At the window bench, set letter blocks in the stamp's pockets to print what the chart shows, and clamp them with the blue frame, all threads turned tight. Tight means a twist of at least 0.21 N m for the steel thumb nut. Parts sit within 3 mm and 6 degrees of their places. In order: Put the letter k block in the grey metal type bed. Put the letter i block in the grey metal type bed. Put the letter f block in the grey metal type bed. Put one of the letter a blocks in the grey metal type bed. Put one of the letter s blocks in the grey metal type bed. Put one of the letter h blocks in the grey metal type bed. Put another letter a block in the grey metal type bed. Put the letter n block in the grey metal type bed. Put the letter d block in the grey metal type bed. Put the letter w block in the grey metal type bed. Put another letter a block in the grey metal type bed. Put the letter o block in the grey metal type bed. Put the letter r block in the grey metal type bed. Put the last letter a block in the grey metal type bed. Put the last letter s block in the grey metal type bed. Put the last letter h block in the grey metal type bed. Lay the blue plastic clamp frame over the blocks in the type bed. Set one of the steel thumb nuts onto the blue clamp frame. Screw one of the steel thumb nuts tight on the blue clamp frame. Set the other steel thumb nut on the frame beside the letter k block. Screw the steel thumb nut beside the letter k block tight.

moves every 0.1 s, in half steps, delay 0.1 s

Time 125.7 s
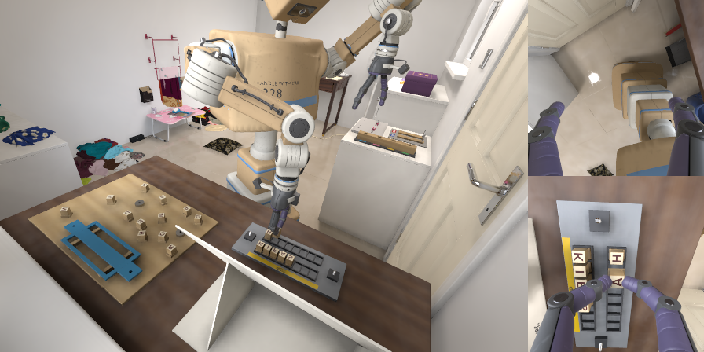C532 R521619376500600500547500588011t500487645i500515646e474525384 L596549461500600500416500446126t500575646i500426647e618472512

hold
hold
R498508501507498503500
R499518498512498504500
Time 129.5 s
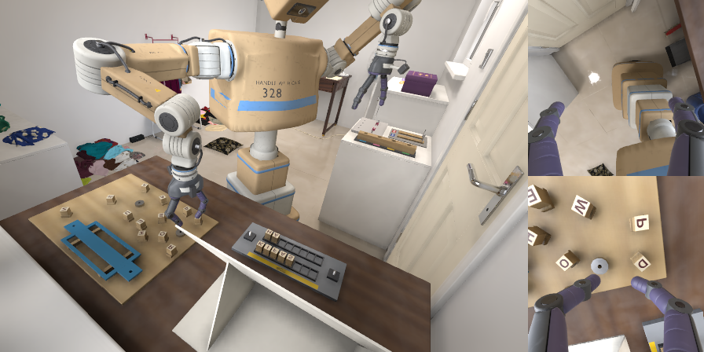C532 R454620382499600502576500565038t500472646i500527646e414527396 L596549461500600500416500446126t500575646i500426647e618472512

R365496512498522501500
R368498512498522501500
R368498512498522501500
R366498513500522500500e455496579
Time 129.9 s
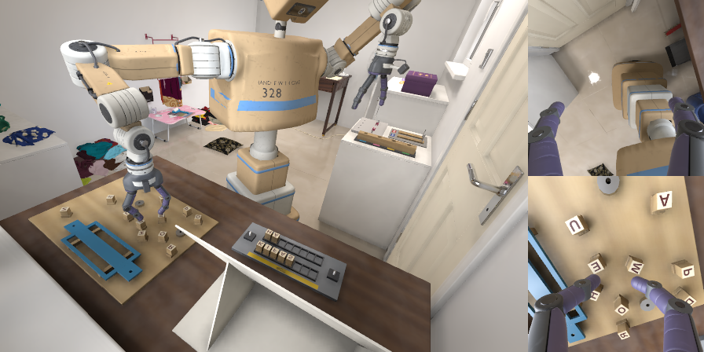C532 R423620384500600502586499551038t500472646i500527646e392531421 L596549461500600500416500446126t500575646i500426647e618472512

R368498512498522501500e469476565 Le501498494
R365496512498522501500e477472555
R367496511497522502500e485474539 Le501504497
R369496510497522502500
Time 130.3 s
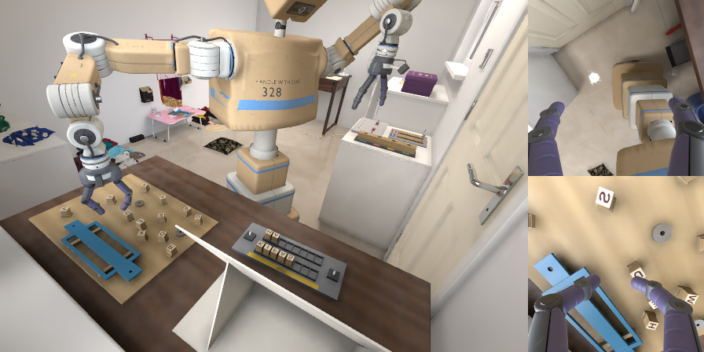C532 R396620387501600501593499537038t500472646i500527646e387527433 L596549461500600500416500446126t500575646i500426647e618472512

R369498510498520501500
R381498511498518501500
R402500509499516503500
R430502507498512504500
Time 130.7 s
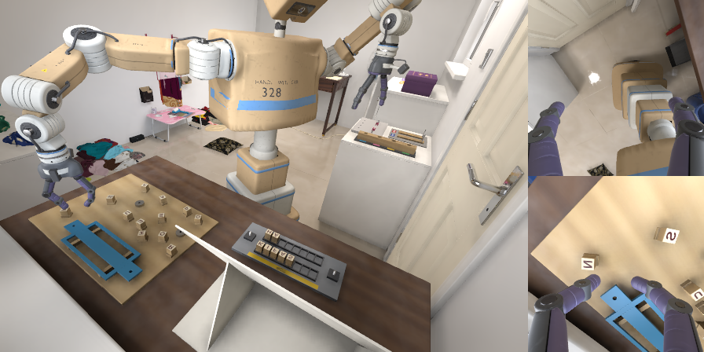C532 R371620389501600501597499524038t500472646i500527646e387525433 L596549461500600500416500446126t500575646i500426647e619472512

R457504505499508503500
R479502502
hold
R501498502498500501500
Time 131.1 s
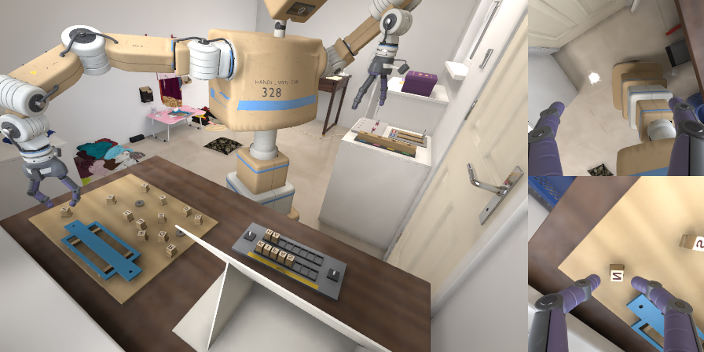C532 R365621389500600501598500521038t500472646i500527646e387525431 L596549461500600500416500446126t500575646i500426647e619472512

hold
hold
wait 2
R504496502
hold
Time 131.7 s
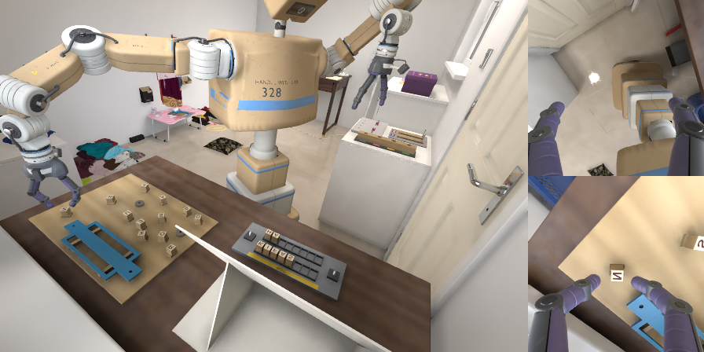C532 R365622389500600500598500521038t500472646i500527646e387525432 L596549461500600500416500446126t500575646i500426647e618472512

hold
hold
R501506502t500506500i500496501
R501516502
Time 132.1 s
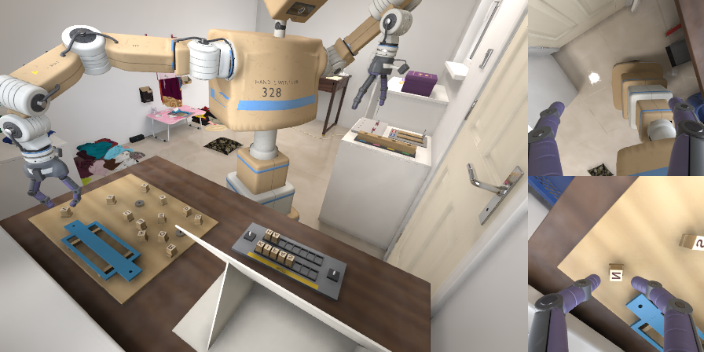C532 R365622389500600500598500521036t500474646i500526647e387525432 L596549461500600500416500446126t500575646i500426647e619472512

R502522503t500506500i500495500
R502522503t500506500i500494500
R501516502t500506500i500494500
R499508503t500506500i500494500
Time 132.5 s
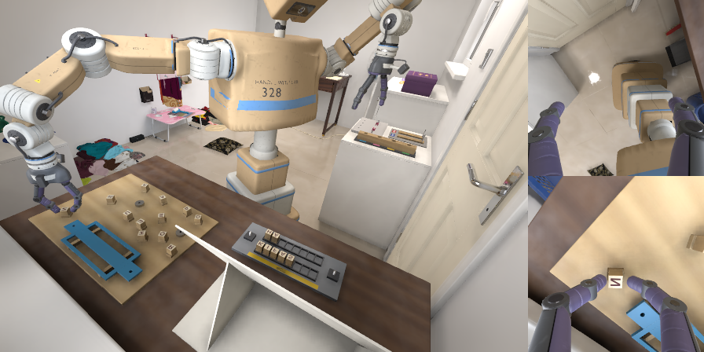C532 R366627389500600500598500521021t500482646i500520647e388527430 L596549461500600500416500446126t500575646i500426647e619472512

Rt500506500i500494500
Rt500506500i500494500
R501496502t500506497i500489496
R501494502t500517491i500472486
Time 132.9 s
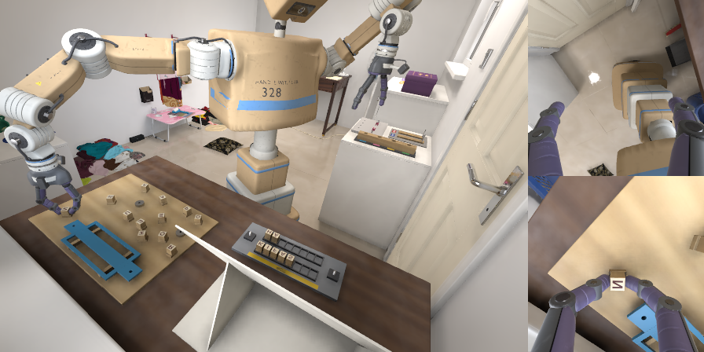C532 R365628389500600500598500521014t500486647i500517648e388527430 L596549461500600500416500446126t500575646i500426647e619472512

R501486502t500527483i500459473
R502474503t500530482i500457471
R509458503500498500500i500457471
R523448501500496500500
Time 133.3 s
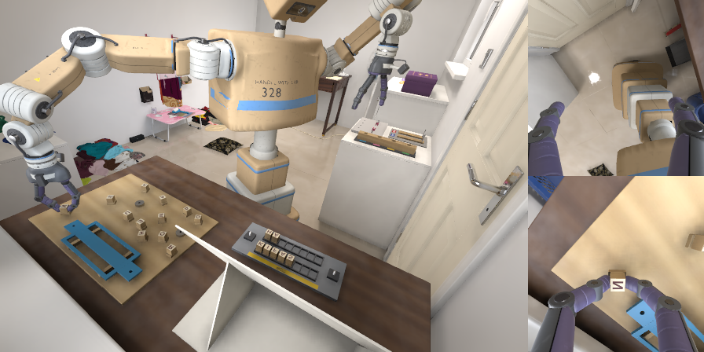C532 R366623389500600500598500521011t500488645i500515646e387525432 L596549461500600500416500446126t500575646i500426647e619472512

R549458498500492500500e493494522
R575476497500488500500
R602490493502484499500
R620494491502482499500
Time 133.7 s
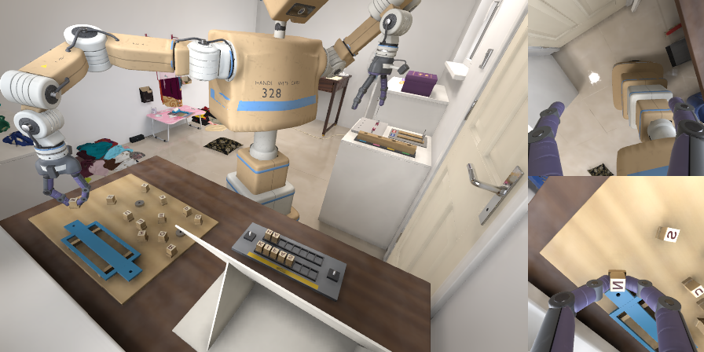C532 R380618388499600500596501529011t500488645i500515646e386524436 L596549461500600500416500446126t500575646i500426647e618472512

R630496492502480499500
R634496491499478498500
R633498492501478497500
R633498492501480497500
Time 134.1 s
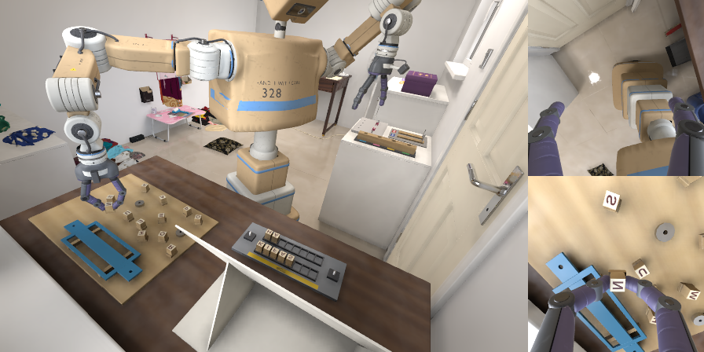C532 R404618385499600500591501541011t500488645i500515646e387525432 L596549461500600500416500446126t500575646i500426647e618472512

R634498491501480497500
R630498492502480499500
R630498492502480499500
R633496492502478499500
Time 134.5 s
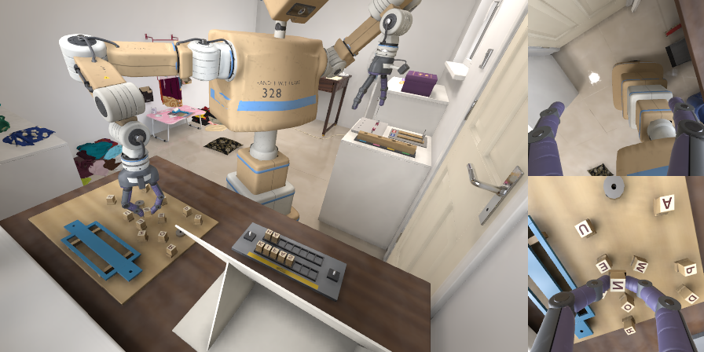C532 R435618382499600500583500555011t500488645i500515646e397529413 L596549461500600500416500446126t500575646i500426647e618472512

R631496493499478498500
R633496492499480498500e594514414
R633498492500480500500e608498417
R633496489500478500500e620478423
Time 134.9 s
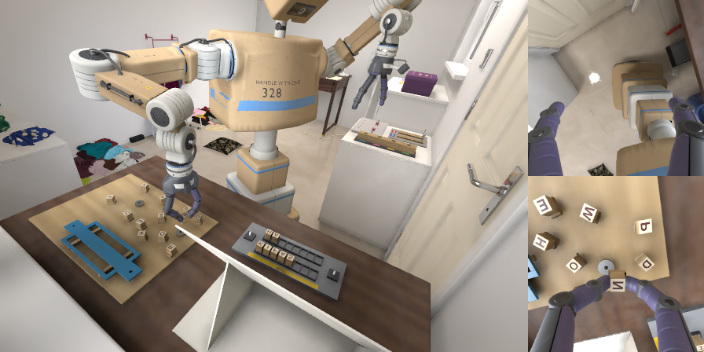C532 R459618380500600500575500566011t500488645i500515646e410532399 L596548461500600500416500446126t500575646i500426647e618472512

R630496492499478498500e628466435
R631494490499480498500e629466451
R630496492499480498500
R633496492500480500500e637488477
